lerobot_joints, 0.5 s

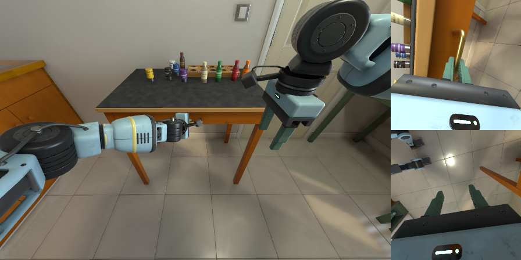R joints 143 42 -87 109 109 -101 -22, 471 -187 962, -1 0 -100, 100 1 -1, 60. L joints 119 16 -107 74 22 -39 5, 759 34 771, 84 -25 -48, -50 0 -87, 12. Torso joints 284. Base. Head 0 42. Camera 234 0 1191, 74 0 -67, 0 -100 0
{"right_j1.pos": 143.1, "right_j2.pos": 42.5, "right_j3.pos": -86.6, "right_j4.pos": 108.5, "right_j5.pos": 108.7, "right_j6.pos": -100.7, "right_j7.pos": -22.3, "right_grip.pos": 55, "left_j1.pos": 118.7, "left_j2.pos": 16.2, "left_j3.pos": -107.3, "left_j4.pos": 73.7, "left_j5.pos": 21.5, "left_j6.pos": -38.8, "left_j7.pos": 4.6, "left_grip.pos": 11, "t1.pos": 283.9, "forward.pos": 0.0, "left.pos": 0.0, "turn_left.pos": 0.0, "pan.pos": 0.1, "tilt.pos": 42.0}

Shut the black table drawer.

{"right_j1.pos": 143.0, "right_j2.pos": 42.5, "right_j3.pos": -86.6, "right_j4.pos": 108.3, "right_j5.pos": 108.6, "right_j6.pos": -100.7, "right_j7.pos": -22.5, "right_grip.pos": 55, "left_j1.pos": 118.4, "left_j2.pos": 14.6, "left_j3.pos": -107.5, "left_j4.pos": 69.8, "left_j5.pos": 22.8, "left_j6.pos": -36.7, "left_j7.pos": 3.1, "left_grip.pos": 0, "t1.pos": 283.8, "forward.pos": -0.1, "left.pos": 0.0, "turn_left.pos": 0.0, "pan.pos": 0.2, "tilt.pos": 42.0}
